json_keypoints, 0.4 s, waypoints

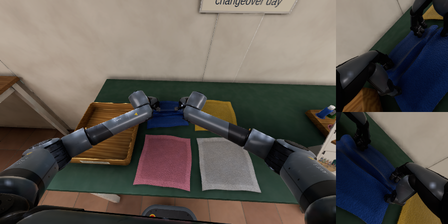R 647 -50 19, 1 0 -100, 97 23 1, 48, tips 17 16 124, 27 80 125, 6 82 124, -16 82 121. L 635 127 18, 1 0 -100, -98 19 -1, 67, tips 16 -4 123, 27 -88 125, 6 -86 124, -16 -84 121. Base. Head 4 50. Camera 126 5 629, 64 5 -77, 7 -100 0
{"right": {"points": [645.6, -50.3, 139.0, 613.8, -57.5, 18.6, 680.1, -42.0, 19.4], "thumb": [17.0, 16.3, 123.5], "index": [26.6, 80.0, 124.8], "middle": [5.6, 81.8, 124.4], "ring": [-15.8, 82.5, 121.0]}, "left": {"points": [634.3, 127.8, 138.0, 592.7, 135.8, 17.7, 677.9, 119.2, 18.4], "thumb": [16.3, -3.7, 123.2], "index": [27.3, -87.8, 124.5], "middle": [5.6, -86.3, 124.5], "ring": [-15.9, -84.2, 121.2]}, "base": [0.0, 0.0, 0.000], "head": [0.072, 0.873]}

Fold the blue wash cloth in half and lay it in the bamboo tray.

{"right": {"points": [646.1, -50.1, 137.7, 605.6, -59.4, 17.3, 689.0, -39.9, 18.2], "thumb": [16.8, 3.9, 122.7], "index": [27.2, 86.0, 124.6], "middle": [5.6, 85.7, 124.6], "ring": [-15.5, 84.2, 120.9]}, "left": {"points": [634.8, 128.8, 134.5, 610.4, 133.5, 14.4, 659.3, 124.0, 14.5], "thumb": [18.4, -33.8, 120.2], "index": [26.2, -70.5, 123.5], "middle": [5.6, -77.3, 123.5], "ring": [-15.9, -80.2, 121.3]}, "base": [-0.1, 0.0, 0.000], "head": [0.073, 0.873]}
